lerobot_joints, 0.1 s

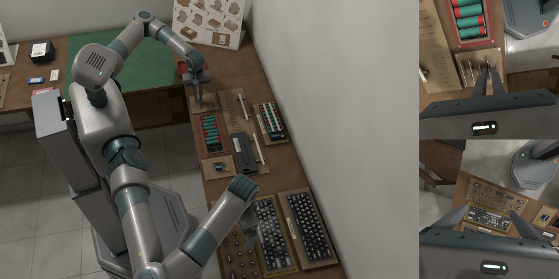R joints 44 100 -27 124 -74 100 -151, 356 -531 1050, 0 0 -100, 0 100 0, 128. L joints 82 54 -94 123 -99 84 -32, 496 261 842, 0 0 -100, -98 20 0, 14. Torso joints 666. Base. Camera 119 -959 2191, 20 57 -80, 93 -37 -4
{"right_j1.pos": 43.8, "right_j2.pos": 100.0, "right_j3.pos": -27.3, "right_j4.pos": 123.8, "right_j5.pos": -74.4, "right_j6.pos": 99.7, "right_j7.pos": -150.8, "right_grip.pos": 100, "left_j1.pos": 82.2, "left_j2.pos": 53.6, "left_j3.pos": -93.5, "left_j4.pos": 122.7, "left_j5.pos": -99.3, "left_j6.pos": 84.1, "left_j7.pos": -32.0, "left_grip.pos": 11, "t1.pos": 665.6, "forward.pos": 0.0, "left.pos": 0.0, "turn_left.pos": 0.0}

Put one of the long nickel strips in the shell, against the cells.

{"right_j1.pos": 43.8, "right_j2.pos": 100.0, "right_j3.pos": -27.4, "right_j4.pos": 123.8, "right_j5.pos": -74.4, "right_j6.pos": 99.7, "right_j7.pos": -150.8, "right_grip.pos": 100, "left_j1.pos": 81.4, "left_j2.pos": 53.5, "left_j3.pos": -94.0, "left_j4.pos": 122.4, "left_j5.pos": -100.3, "left_j6.pos": 83.4, "left_j7.pos": -31.9, "left_grip.pos": 11, "t1.pos": 665.7, "forward.pos": 0.0, "left.pos": 0.0, "turn_left.pos": 0.0}
